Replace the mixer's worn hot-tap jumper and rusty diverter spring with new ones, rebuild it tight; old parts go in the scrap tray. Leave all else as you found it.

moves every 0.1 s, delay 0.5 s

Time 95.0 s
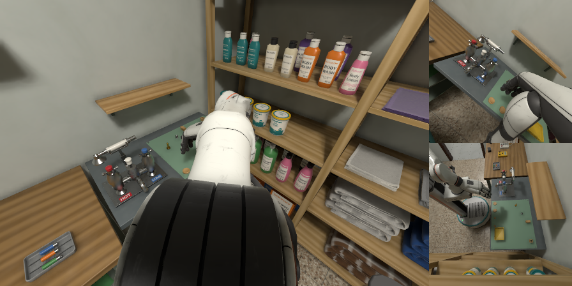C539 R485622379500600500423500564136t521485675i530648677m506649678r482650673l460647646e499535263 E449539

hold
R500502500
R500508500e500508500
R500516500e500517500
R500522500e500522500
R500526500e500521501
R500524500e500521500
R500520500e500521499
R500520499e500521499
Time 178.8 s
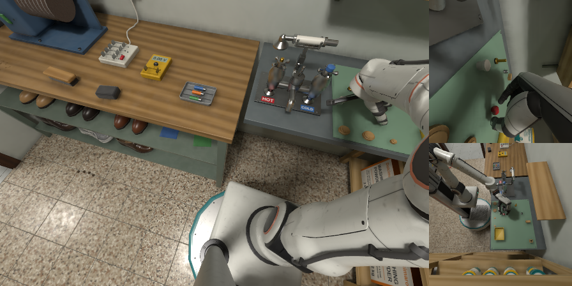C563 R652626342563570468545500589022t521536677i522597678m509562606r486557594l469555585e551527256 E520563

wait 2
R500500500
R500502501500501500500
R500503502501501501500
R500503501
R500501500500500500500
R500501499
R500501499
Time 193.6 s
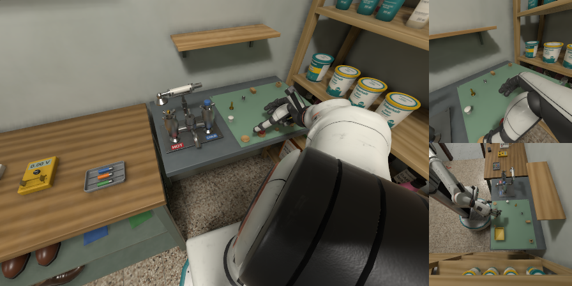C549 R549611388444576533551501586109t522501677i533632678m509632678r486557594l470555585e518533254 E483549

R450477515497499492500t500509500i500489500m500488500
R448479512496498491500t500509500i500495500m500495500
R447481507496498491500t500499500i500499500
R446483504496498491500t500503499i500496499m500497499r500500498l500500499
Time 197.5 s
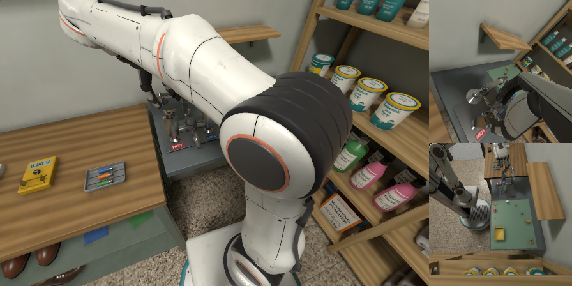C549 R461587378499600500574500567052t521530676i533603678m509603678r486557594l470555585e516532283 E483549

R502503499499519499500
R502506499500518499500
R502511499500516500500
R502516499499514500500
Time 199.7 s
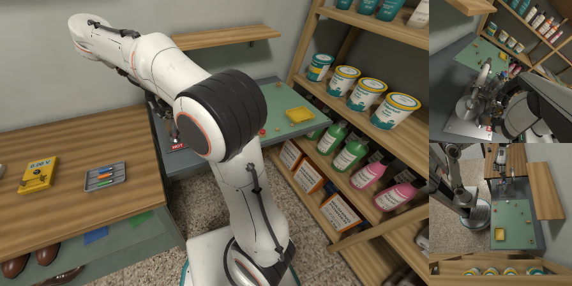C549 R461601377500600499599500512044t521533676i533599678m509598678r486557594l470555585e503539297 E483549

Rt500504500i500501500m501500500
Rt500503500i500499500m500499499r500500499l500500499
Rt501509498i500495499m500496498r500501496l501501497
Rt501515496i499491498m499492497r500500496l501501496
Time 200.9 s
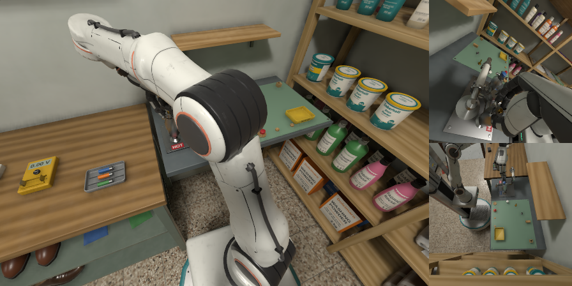C549 R461601377500600499599500511030t522539676i534593678m509589677r486557587l470557579e503539297 E483549

R501486499m499493498r499501497l500501497
R502480499
R503478499r500502499
R512482496500497500500
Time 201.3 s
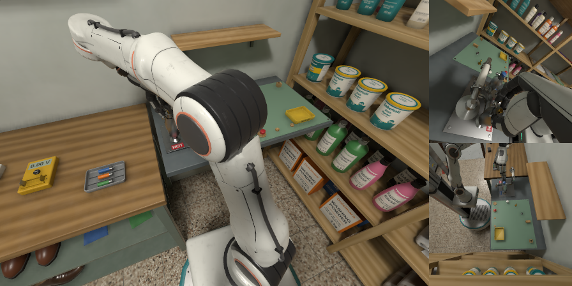C549 R461601377500600499599500511030t522539676i534593678m509589677r486558583l470558575e503539297 E483549

R523487493500494500500
R537495490500490500500r499502499
R546503489500487500500
R549510490500485500500
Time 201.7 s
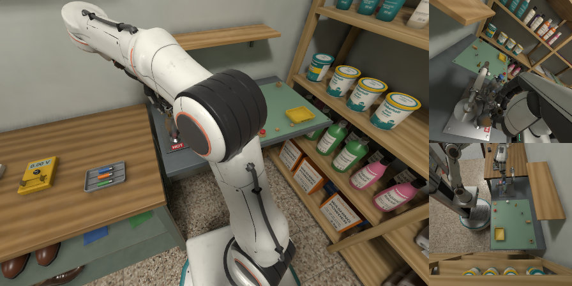C549 R462593377500600500599500512030t521539676i534593678m509589678r486559580l469559573e503539297 E483549

R550514491500485500500
R550517494500485500500
R550519497501485499500
R549521499501485499500
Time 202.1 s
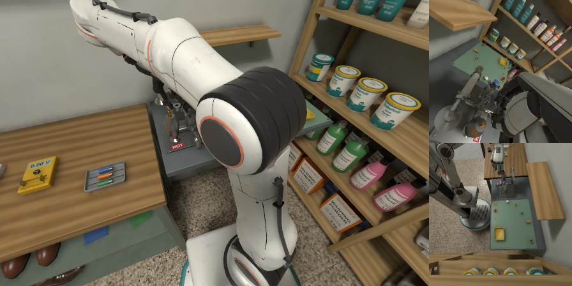C549 R476591374500600499597500526030t521539676i534593678m509589678r485561579l469560572e516533285 E483549

R548522501501485499500
R546523503501485499500
R545525505501485499500
R545527508501485499500
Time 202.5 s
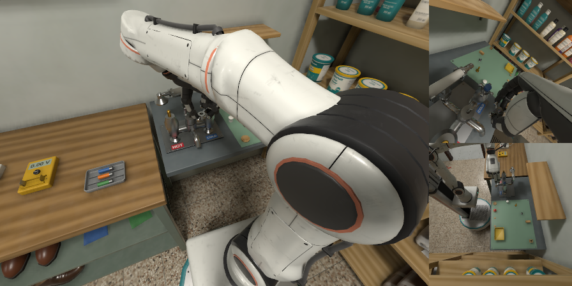C549 R497599371499600499588501548030t521539676i534593678m509589678r485561579l469560572e531531268 E483549

R542528511501485499500
R538530512501487499500
R532531512501489500500
R520527508502493500500
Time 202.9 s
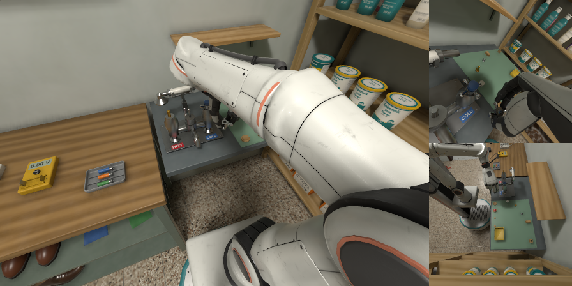C549 R517610372499600499574501567030t521539676i534593678m509589678r485561579l469560572e536533253 E483549

R510523504502497499500
R503516501
R500510500
R500504500
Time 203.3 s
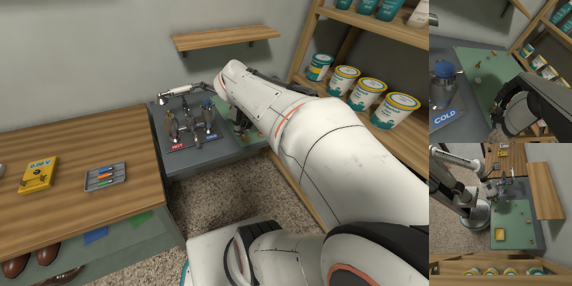C549 R533623377499600498559502581030t521539676i534593678m509589678r485561579l469560572e532533249 E483549

hold
hold
Rt503516496
hold
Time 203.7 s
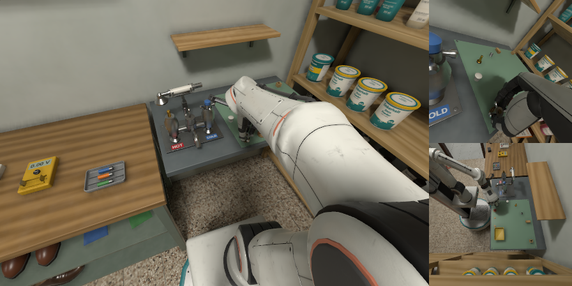C549 R535631378500600499557501582030t521539676i534593678m509589678r485561579l469560572e531533251 E483549

hold
R500500500
hold
hold
R500501500
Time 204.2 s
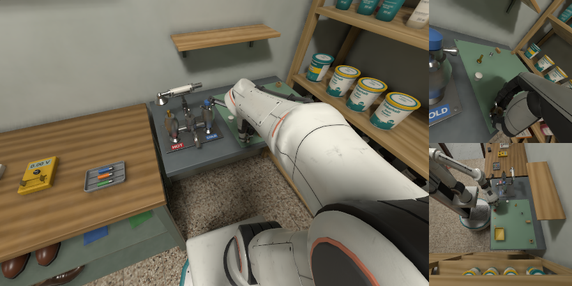C549 R535631378500600500557500582030t522539676i534593678m509589678r485561579l469560572e531533251 E483549

R500502500
R500503500
R500500500
R500499500
hold
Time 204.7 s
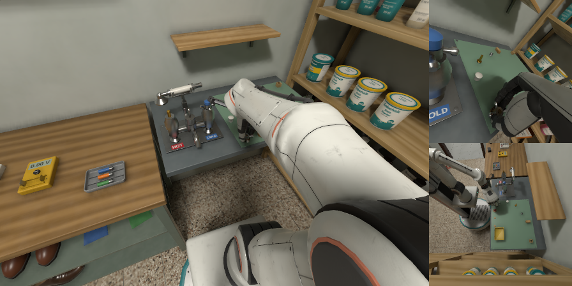C549 R535631378500600500557500582030t522539676i534593678m509588678r485561579l469560572e531533251 E483549

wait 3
R500500500t501508498i499495499m500497499
Rt500499500i500499500m500499500l500500501
Ri500501500m500501500l500500501
Rt500499500i500502500m500502500l501500500
Rt500499500i500503500m500503500l501500500
Rt500498500i500503500m500503500
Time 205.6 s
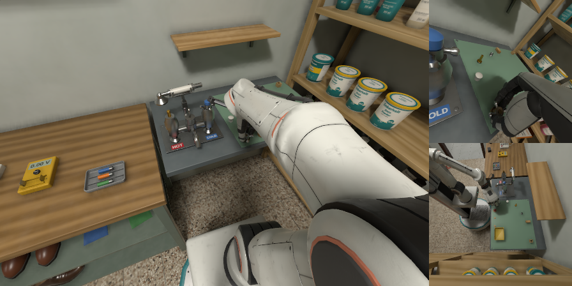C549 R535631378500600500557500582030t522539676i534593678m509588678r485561579l469560572e531533252 E483549

Rt500495500i500504500m500508500r501497504l501498503
Rt500496500i500502500r500498504l500499505
Rt500499500r500497509l500499506
R500498500t500499500i500502500m500504500r500499506l500499503
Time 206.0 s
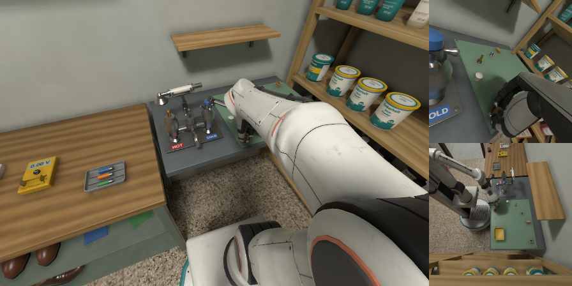C549 R535631378500600500557500582035t522537676i534596678m509590678r485561579l469560572e531533252 E483549

R500492500t500494500i500507500m500508500l502497505
R500483499t500492500i500508500m500509500r500500503l502498505
R497472497r500500503l501498504
R491463496r500500503l500500503
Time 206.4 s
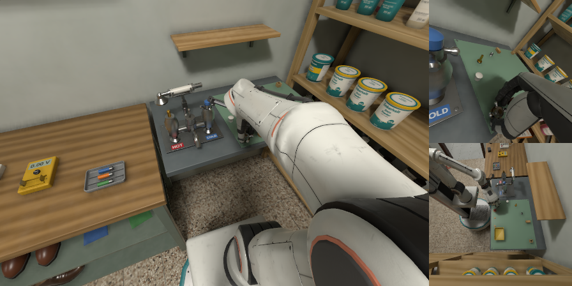C549 R535631378500600500557500582044t521533676i534599678m509598678r486559585l468558577e531533252 E483549

R480460492500499500500r500500503
R469460489500498500500r500499502
R461464488499497500500
R457468490499497500500
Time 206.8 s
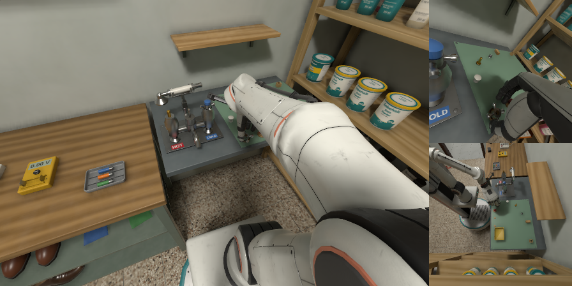C549 R534624378500600500557500582059t521526676i534607678m509607678r486558591l470555583e531534248 E483549

R453472492499497500500
R451474494498497501500
R449477497498497501500
R449480499499497501500
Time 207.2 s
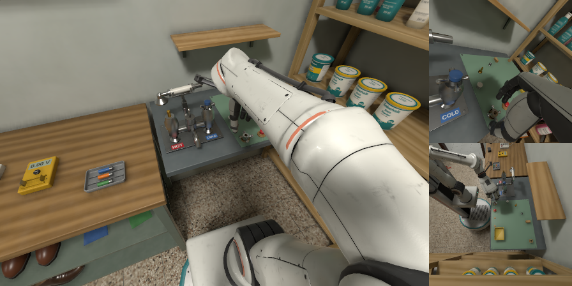C549 R522607374500600501555499583061t521525676i534607678m509608678r486557593l469555585e536535244 E483549

R447483501499497501500
R447485504499497501500
R446489507499497501500
R446492509
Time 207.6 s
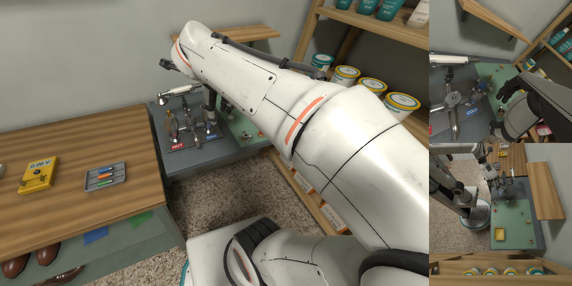C549 R501595371501600500552499585061t521525676i534607678m509608678r486557594l469555585e541534251 E483549

R451500511500498501500
R457508511500497501500
R473518508
R490525503
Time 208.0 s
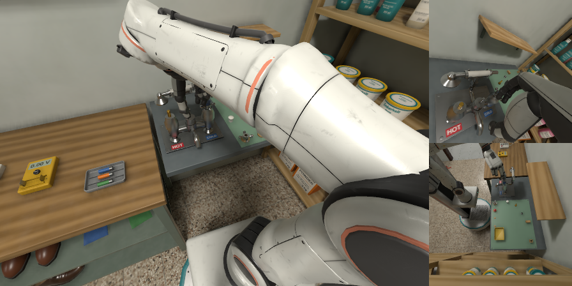C549 R478589373501600500549499587061t521525676i534607678m509608678r486557593l469555585e535531265 E483549

R498530500
R500532500
R501531500
R502528499500500501500
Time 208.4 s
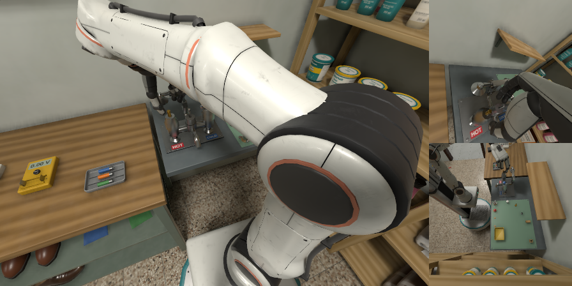C549 R461592377502600500546500589061t521525676i534607678m509608678r486557594l469555585e525531275 E483549

R502520499
R501511500
hold
R501500499
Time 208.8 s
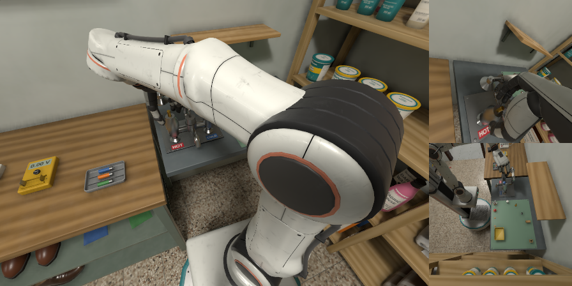C549 R460605377501600500546500589061t521525676i534607678m509608678r486557594l469555585e524531276 E483549

hold
hold
hold
hold
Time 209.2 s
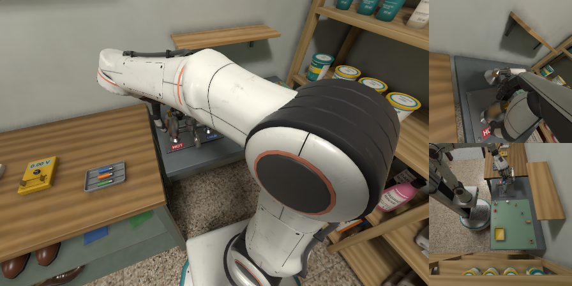C549 R460611377500600500546500589061t521525676i534607678m509608678r486557594l469555585e524531276 E483549

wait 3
Rt500505500i500494500m500495500
hold
Ri500494500m500495500
Rt500503500i500494500m500495500
Rt500503500i500494500m500495500
Rt500503500i500494500m500495500
Rt499500500i500498499m500499500
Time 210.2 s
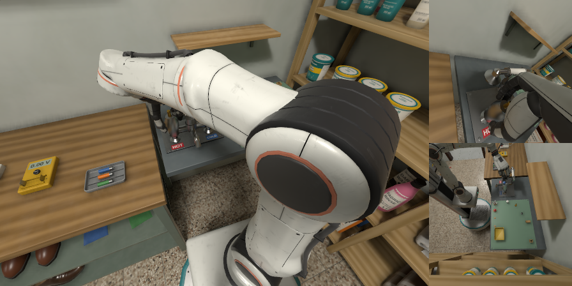C549 R460611377500600500546500589056t522527676i534604678m509605678r486557594l469555585e524531276 E483549

Rt500508499i499495499m500497499r500500498l501500498
Rt501517496i499491497m499493497r500500496l501501496
Rt502523495i498488497m499490496r500500496
Rr500500496l501501496
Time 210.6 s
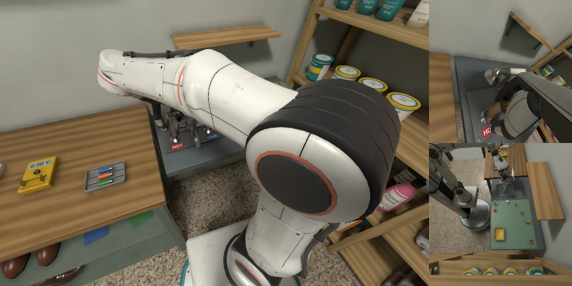C549 R460611377500600500546500589047t522530677i534598679m509599678r486557594l469555585e524531276 E483549

Rt502522495i498487497m500489497r500500496l501501497
Rr500501496l501501497
Rr500501496l500501497
hold
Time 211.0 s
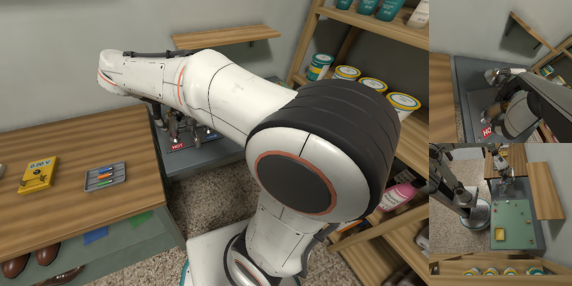C549 R460611377500600500546500589044t521532676i534597678m509598678r486557591l470556582e524531276 E483549

R502495500r500501496l500501497
R502488500
R501479499r499501497l500501497
R501471499
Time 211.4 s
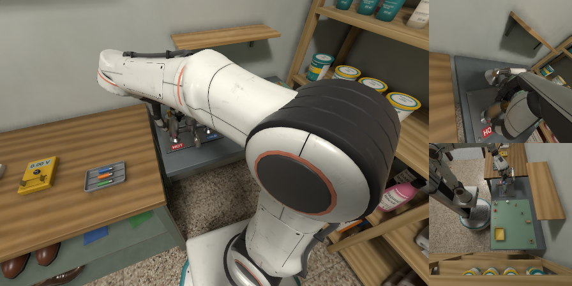C549 R460611377500600500546500589044t521532676i534596678m509598678r486557586l470557578e524531276 E483549

R501467500r499502498
R501467500
R504471501
R508476503
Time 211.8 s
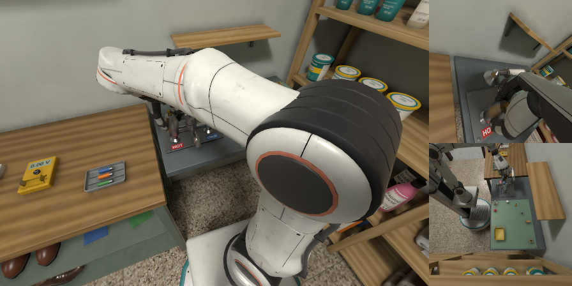C549 R460608377500600500546500589044t522532676i534596678m509598678r486558582l470559574e524531275 E483549

R519481508
R533486514
R544489518
R548492520
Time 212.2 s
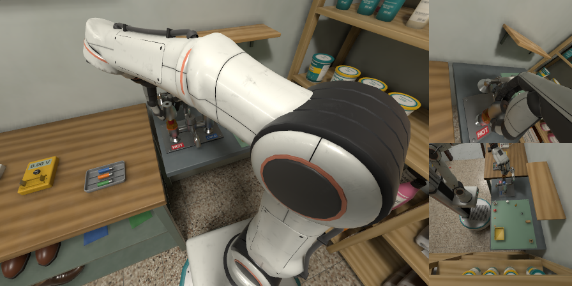C549 R460595377500600500546500589044t522532676i534596678m509598678r485560580l469559573e525531275 E483549

R549495520
R549498520
R550501520
R549503520
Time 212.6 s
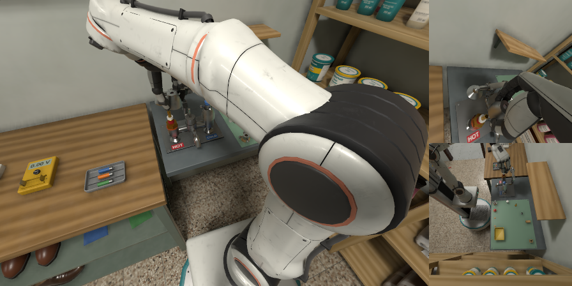C549 R471587381500600499546501589044t522532676i534596678m509598678r485560580l469559573e528531272 E483549

R549507520
R548511520
R547515520
R545519519
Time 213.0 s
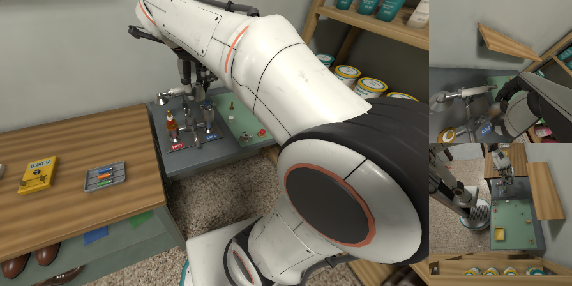C549 R492586390500600499546501589044t521532676i534596678m509598678r485560580l469559573e530531268 E483549

R543525517
R541530516
R535536514
R529543511
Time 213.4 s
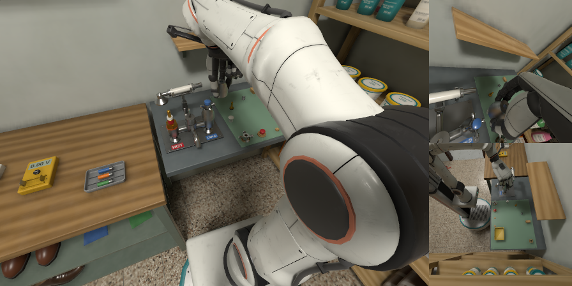C549 R513590399499600499546501589044t521532676i534596678m509598678r485560580l469559573e529531269 E483549

R522546508
R515549505
R508545503
R503538500
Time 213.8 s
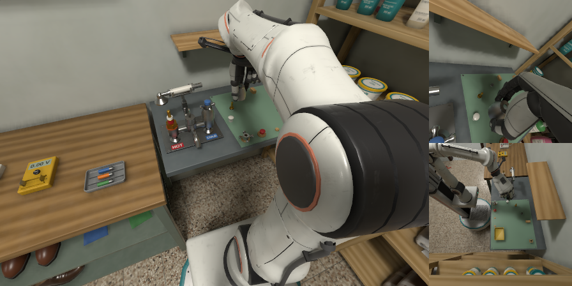C549 R531601406500600499546501589044t521532676i534596678m509598678r485560580l469559573e529531273 E483549

R500526499
R499516499
R499507499
hold
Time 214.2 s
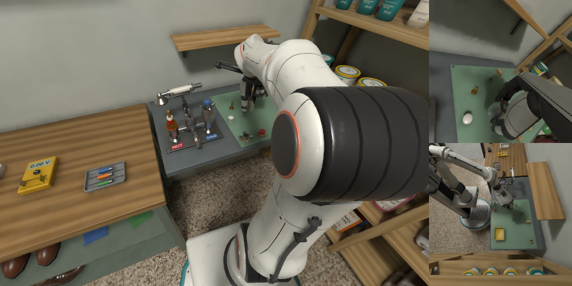C549 R540621410500600499546501589044t521532676i534596678m509598678r485560580l469559573e529531279 E483549

hold
hold
hold
R500501499
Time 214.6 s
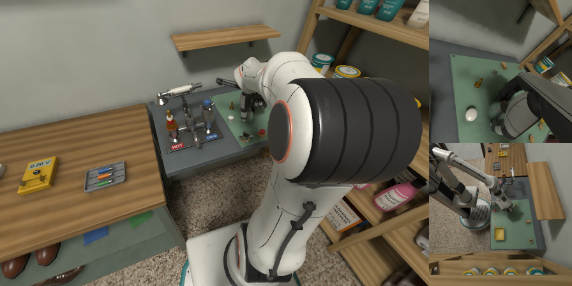C549 R540631410500600500546500589044t521532676i534596678m509598678r485560580l469559573e529531282 E483549

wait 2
Rt501511498i499494499m500495499
R500502499t501500500i500499500m500499500
Rt500499500i500501500m500501500
R500501499t500499500i500502500m500502500
Rt500499500i500503500m500503500
R500499500t500498500i500503500m500503500
Rt500496500i500507500m500505500r500500504l500499502
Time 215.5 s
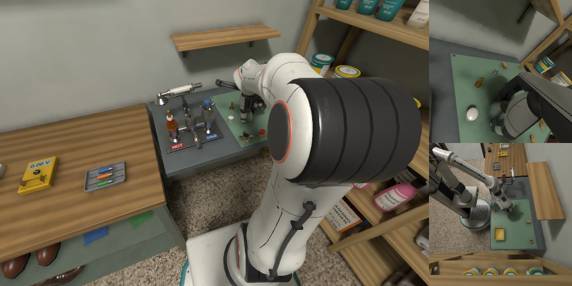C549 R540631410501600500546500589045t522531676i534597678m509598678r485560580l469559573e529531282 E483549

Rt500497500r500498505l501497508
Rt499500500r501496506l500499506
R500498499t500501500r500498507l500499503
R500494499r500500506l501500502
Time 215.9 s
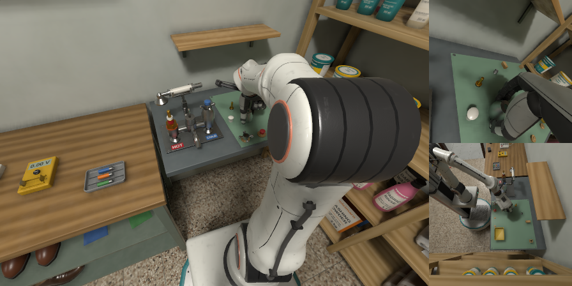C549 R540632410501600500546500589050t522529676i534600678m509601678r485560580l469559573e529531282 E483549

R500487500r500501505l501500502
R500478500r500500503l501500502
R500471500r500500503l500500502
R500474499l500500502
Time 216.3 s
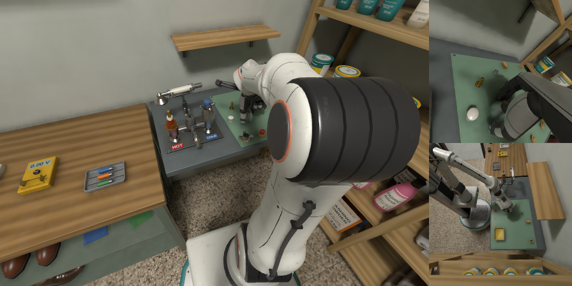C549 R540632410501600500546500589057t521527676i534605678m509605678r486556587l469557579e529531282 E483549

R500484499l500500502
R500492500l501499502
hold
hold
